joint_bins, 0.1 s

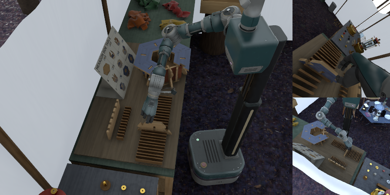R joints 62 21 -90 89 53 -42 -2, 524 115 949, 20 -5 -98, 27 96 1, 21, tips 15 29 124, 23 65 125, 6 65 125, -10 40 66, -21 39 60. Torso joints 860. Base. Camera 570 966 2191, -3 -63 -78, -100 9 -4

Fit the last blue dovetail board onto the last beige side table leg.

127 128 128 127 127 129 128 56 128 128 128 128 128 128 128 128 128 128 128 128 128 128 128 128 128 128 128
